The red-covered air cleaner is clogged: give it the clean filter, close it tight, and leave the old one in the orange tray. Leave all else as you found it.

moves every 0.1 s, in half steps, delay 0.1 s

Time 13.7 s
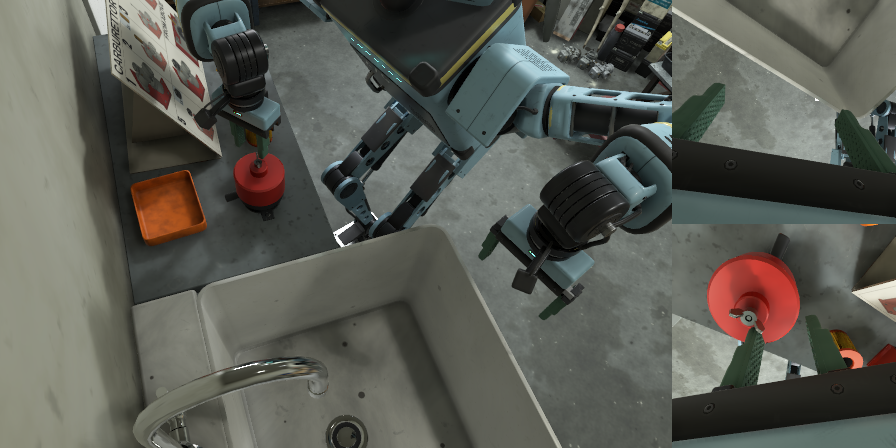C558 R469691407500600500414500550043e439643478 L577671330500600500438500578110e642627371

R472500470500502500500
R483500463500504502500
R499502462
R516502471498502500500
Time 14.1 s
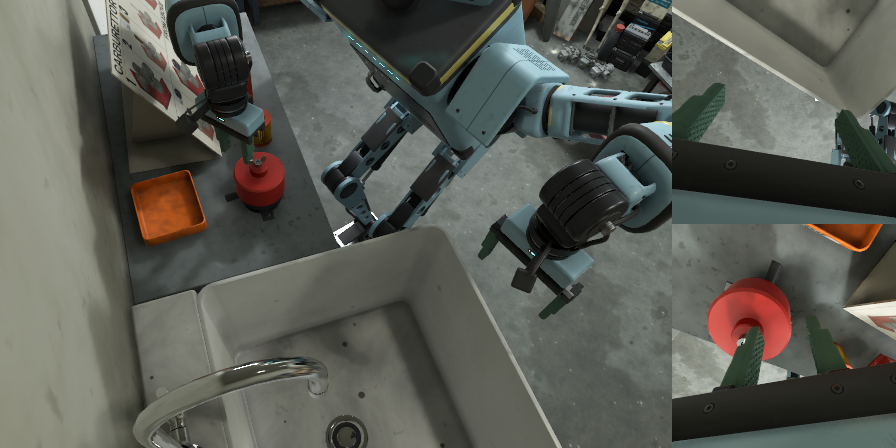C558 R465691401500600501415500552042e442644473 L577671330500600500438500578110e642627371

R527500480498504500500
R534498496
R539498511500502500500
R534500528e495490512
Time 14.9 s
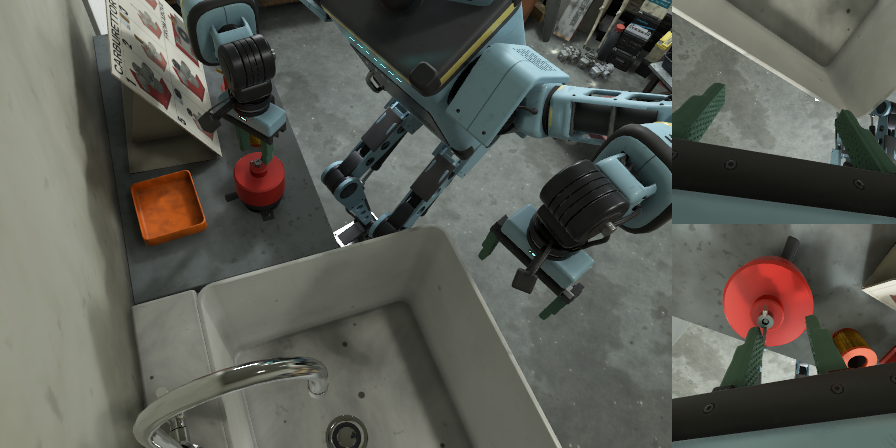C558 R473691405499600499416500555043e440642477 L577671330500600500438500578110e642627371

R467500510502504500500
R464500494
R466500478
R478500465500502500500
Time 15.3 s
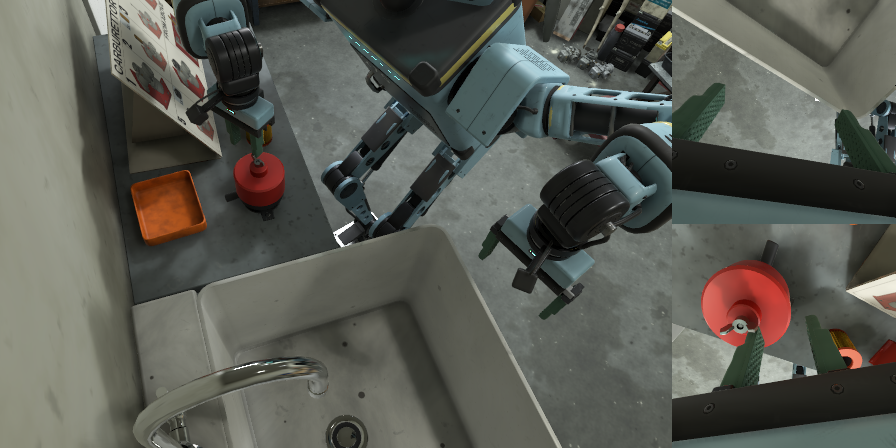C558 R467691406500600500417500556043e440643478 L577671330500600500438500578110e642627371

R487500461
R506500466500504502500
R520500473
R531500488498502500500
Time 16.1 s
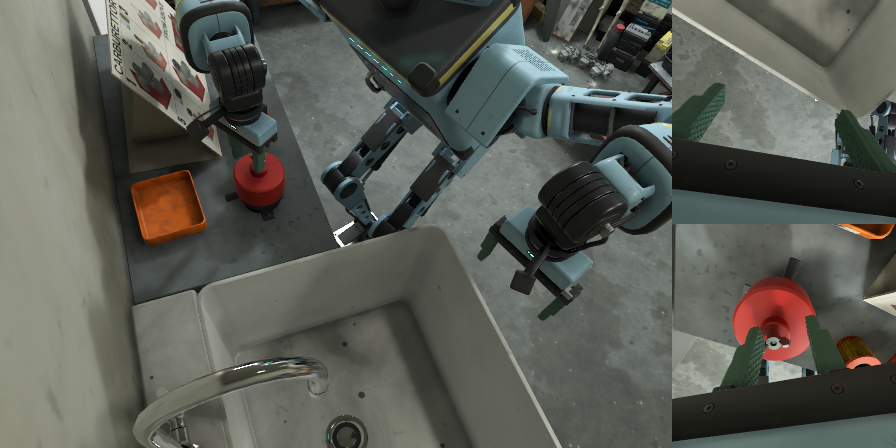C558 R472691400499600500420499560043e443642473 L577671330500600500438500578110e642627371

R503498540
R484500529
R471500518502502500500e488498523
R466500504502504500500e495498510
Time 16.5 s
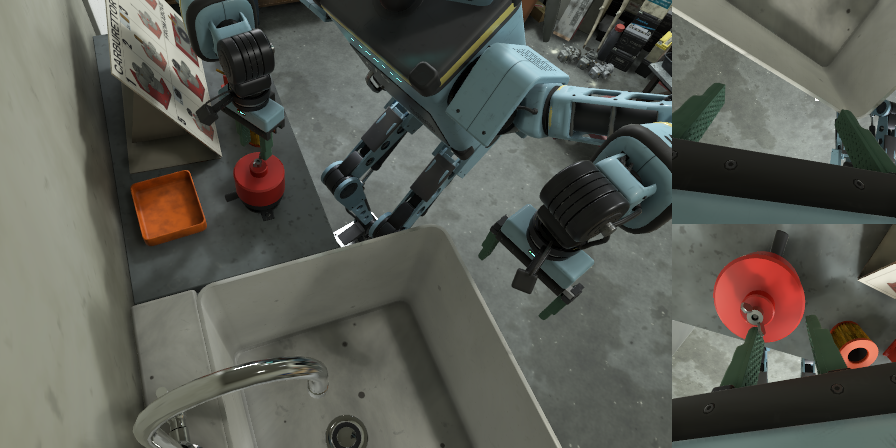C558 R472691407500600499420500560043e439642478 L577671330500600500437500578110e642627371

R463500488
R472500474500502500500
R484500465500502500500
R498500464
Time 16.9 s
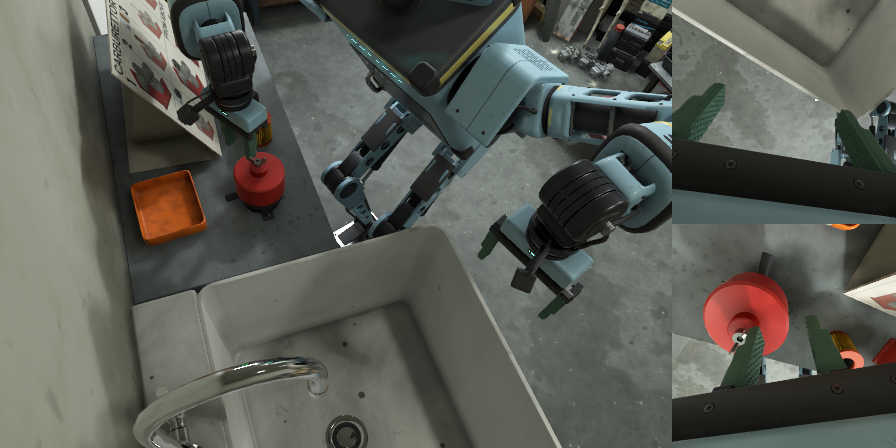C558 R466691405500600500422500562043e440643478 L577671330500600500438500578110e642627371

R510500469500502500500
R523500480500504502500
R532500494
R532500492
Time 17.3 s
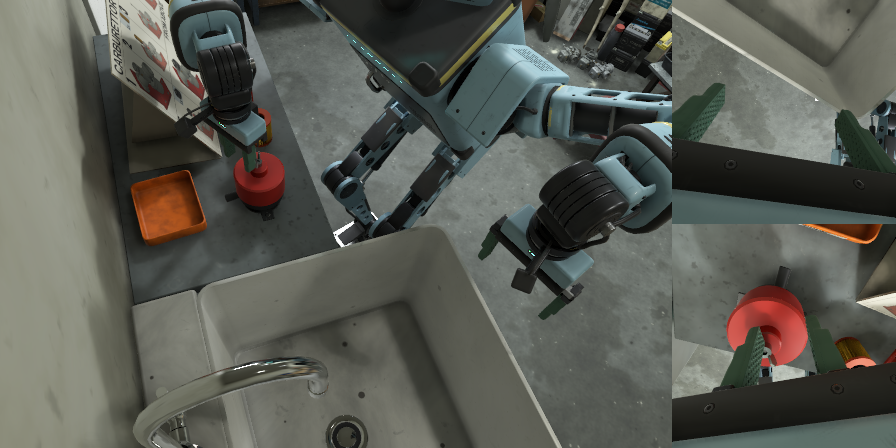C558 R468691399500600500423499564043e444643471 L577671330500600500438500578110e642627371

R525502484
R520506493
R517510513
R511506517
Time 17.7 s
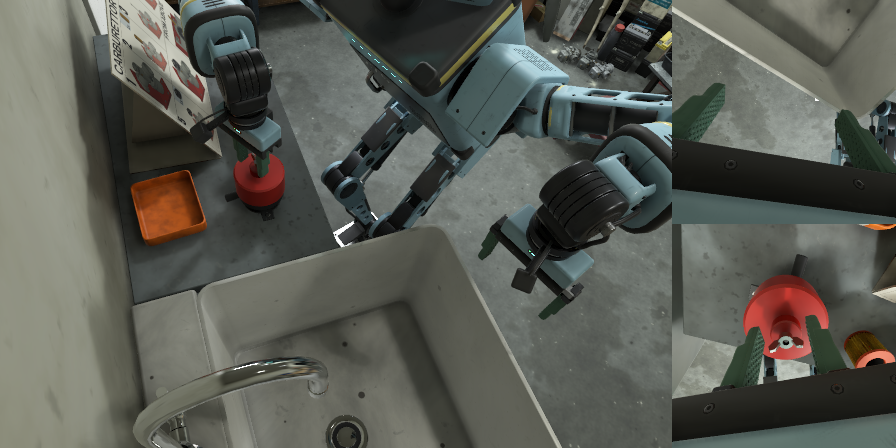C558 R474692397499600500423499564043e445643469 L577671330500600500438500578110e642627371

hold
hold
hold
R500500500500500498485
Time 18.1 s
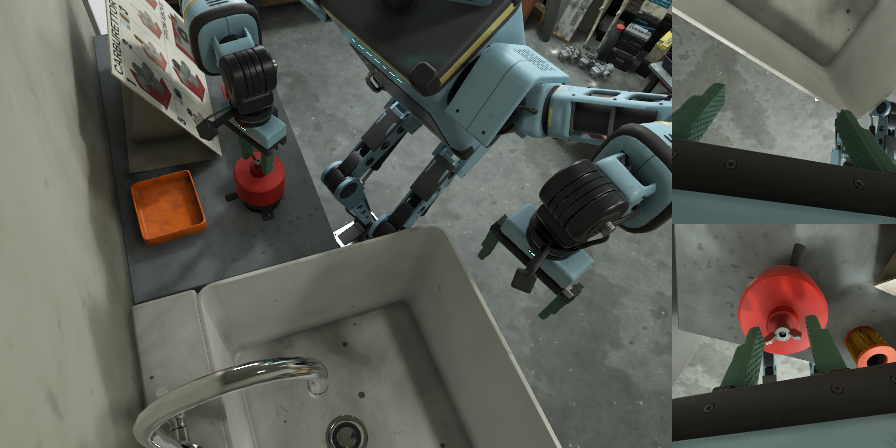C558 R475692399499600500423499564043e445643470 L577671330500600500438500578110e642627371

hold
hold
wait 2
R498498500
R498496500500500502490
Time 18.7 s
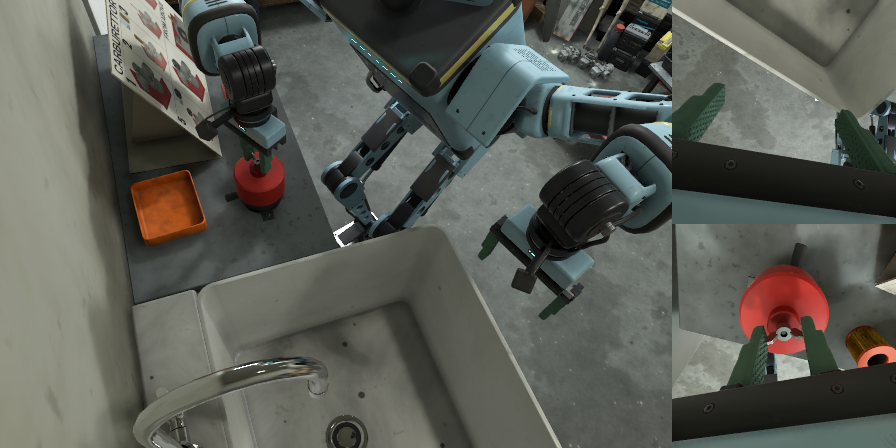C558 R475692399500600500423500564034e444643470 L577671330500600500438500578110e642627371

R498494500e504486502
Re502492502
hold
hold
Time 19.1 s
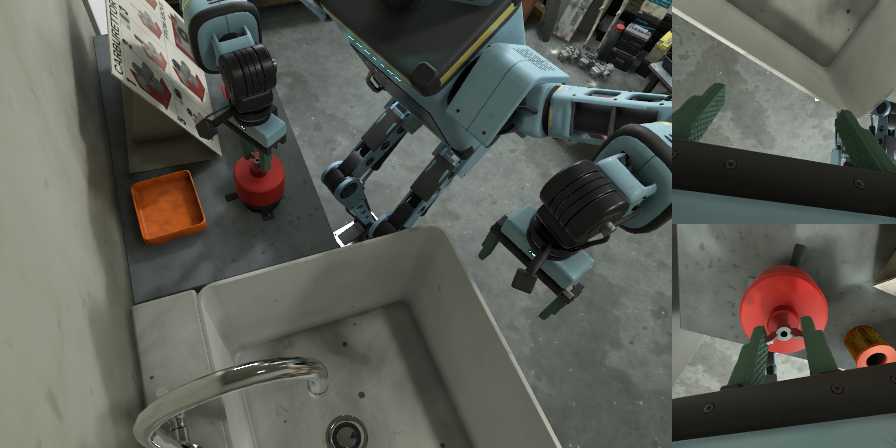C558 R475692399500600500423500564034e445642470 L577671330500600500438500578110e642627371

hold
hold
R500484502
R503470508
R512476531
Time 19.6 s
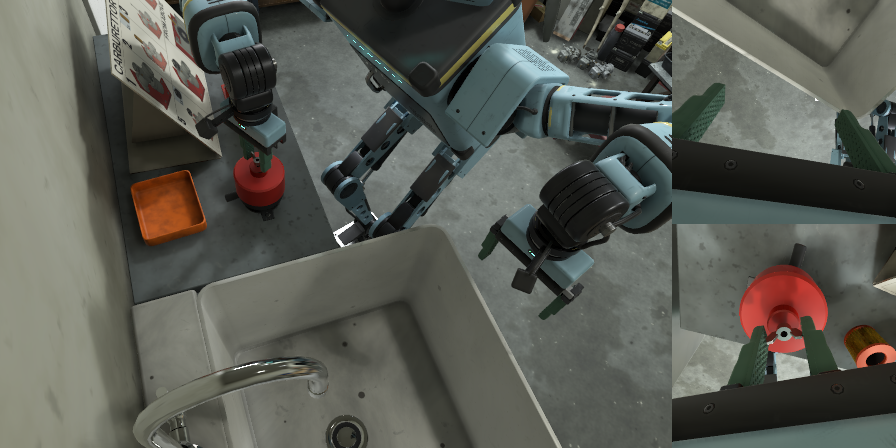C558 R475691399499600500423499564034e445642470 L577671330500600500438500578110e642627371

R524498559
R531514580e469494552
R536528590e469500552
R534550582e471510546
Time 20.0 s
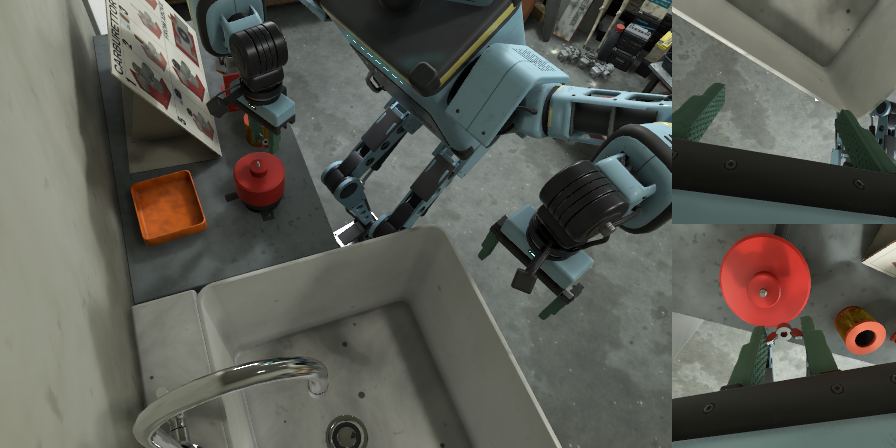C558 R480690412499600499423500564034e439639480 L577671330500600500438500578110e642627371

R528572566502500498500
R517588543
R510596523
R505586512
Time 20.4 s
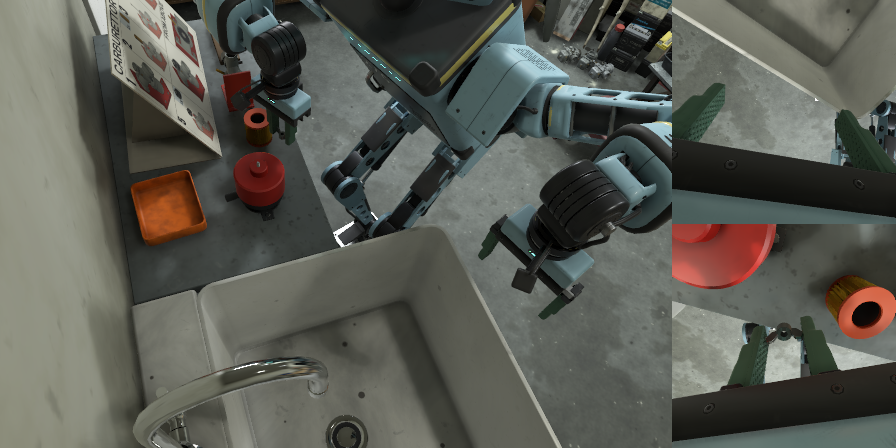C558 R485706425500600500423500564034e435647484 L577671330500600500438500578110e642627371

R502566506e494530496
R502544502
R502528500
R500516500
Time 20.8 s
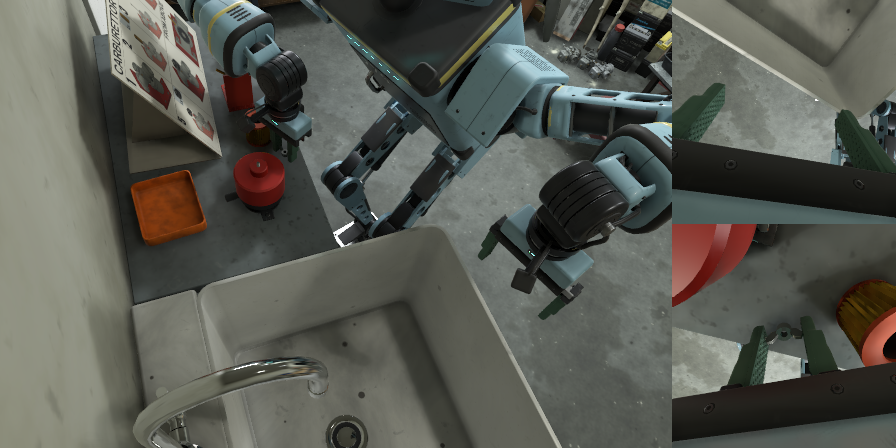C558 R485719426500600500423500564034e434652483 L577671330500600500438500578110e642627371

R500508500500500500515
hold
hold
hold
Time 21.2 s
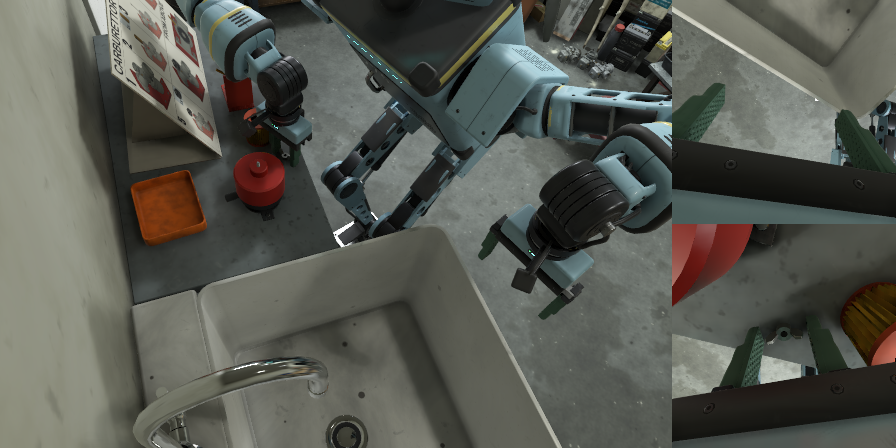C558 R485720426500600500423500564049e434653483 L577671330500600500438500578110e642627371

R500496500
R500478500
R498454502
R495426508
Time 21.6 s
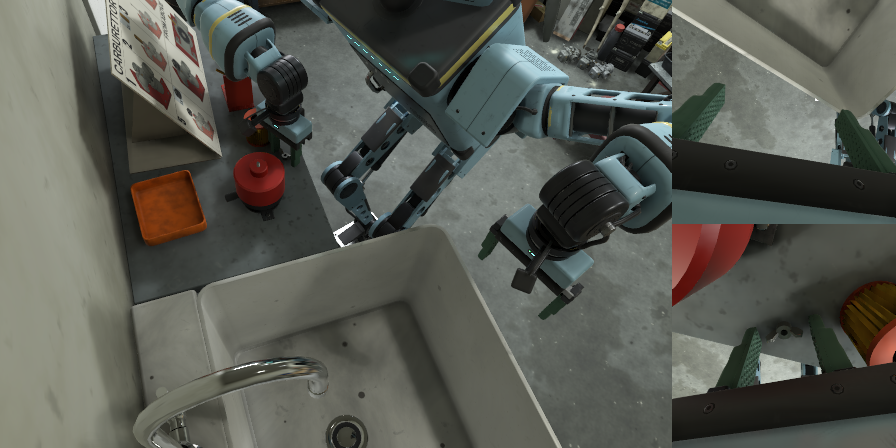C558 R485717426500600500423500564049e434651484 L577671330500600500438500578110e642627371

R491408521500498500500e498450534
R481412545500492500500e492452557
R472428568500486500500e483470577
R467440580500484500500e482480589
